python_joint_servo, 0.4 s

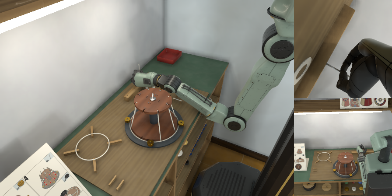R joints -7 5 114 -24 -39 -63, 711 -21 90, 70 -70 -18, 71 71 0, 0, tips 22 46 128, 25 62 131, 8 53 82, -14 49 73. Torso joints 559. Base. Camera 105 840 779, 42 -65 -63, -86 -51 -5
arm.servo_j([-0.126, 0.083, 1.983, -0.413, -0.684, -1.095])
arm.gripper.move(0.000)
arm.move_thumb(0.022, 0.046, 0.128)
arm.move_index(0.025, 0.062, 0.131)
arm.move_middle(0.008, 0.053, 0.082)
arm.move_ring(-0.014, 0.049, 0.073)
torso.move(0.559)
base.move(0.000, 0.000, 0.000)

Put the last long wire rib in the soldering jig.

arm.servo_j([-0.129, 0.083, 1.985, -0.416, -0.687, -1.094])
arm.move_thumb(0.023, 0.051, 0.126)
arm.move_index(0.026, 0.057, 0.128)
arm.move_middle(0.008, 0.053, 0.077)
arm.move_ring(-0.014, 0.051, 0.069)
